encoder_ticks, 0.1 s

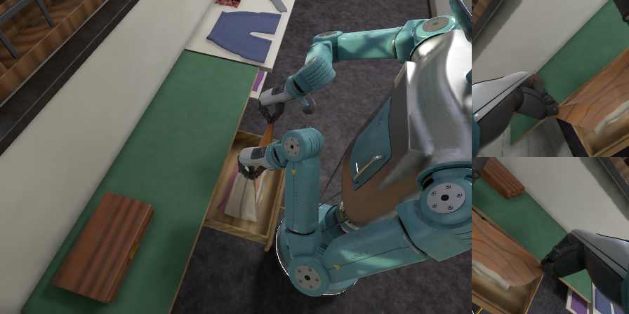R joints 60 25 -66 126 32 -109 76, 412 -69 1017, -6 0 -100, 100 0 -6, 0, tips 13 38 125, 22 45 124, 4 48 126. L joints 36 23 -37 132 18 -115 48, 411 136 1018, -6 0 -100, -100 -1 6, 0, tips 13 -39 125, 19 -48 125, 4 -46 125. Torso joints 371. Base. Camera 376 516 1696, 12 -52 -85, -96 -29 4
2727,2331,1301,3477,2409,809,2907,0,13,38,125,22,45,124,4,48,126,2460,2305,1623,3548,2254,736,2595,0,13,-39,125,19,-48,125,4,-46,125,371,0,0,2048

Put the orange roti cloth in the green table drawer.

2707,2335,1291,3488,2398,810,2917,0,17,59,117,19,35,119,5,41,122,2433,2312,1617,3562,2248,742,2603,0,17,-60,116,19,-35,119,5,-40,122,372,0,0,2048
